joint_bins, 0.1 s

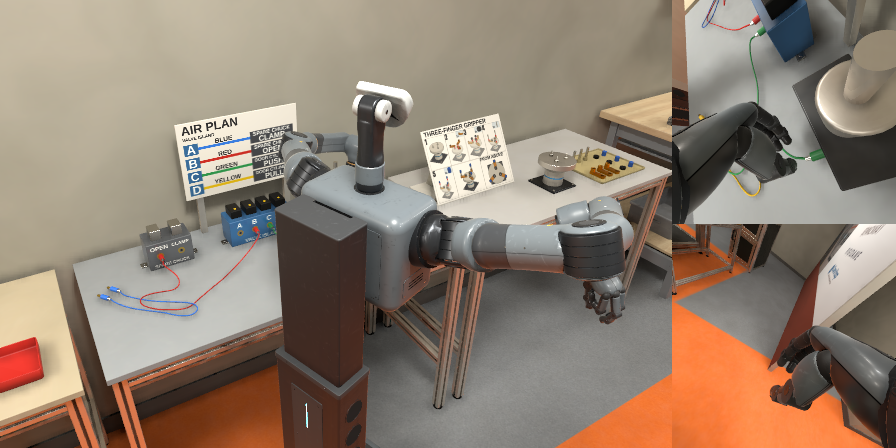R joints 59 125 -69 128 -101 95 -47, 325 -466 254, 5 -1 -100, -36 -93 -1, 30, tips 17 23 123, 26 70 124, 6 70 124, -13 40 66. L joints 57 70 -72 50 -85 84 -15, 573 490 88, 42 -5 -91, 90 -11 42, 22, tips 17 -28 124, 25 -66 125, 6 -66 125, -13 -40 65. Torso joints 744. Base. Camera -799 -661 1075, 64 57 -52, 67 -75 0

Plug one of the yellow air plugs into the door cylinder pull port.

128 128 128 128 128 128 128 80 128 128 128 128 128 128 128 128 128 128 128 128 126 135 130 144 133 131 156 57 128 128 128 128 128 128 128 128 128 128 128 128 128 128 128 128
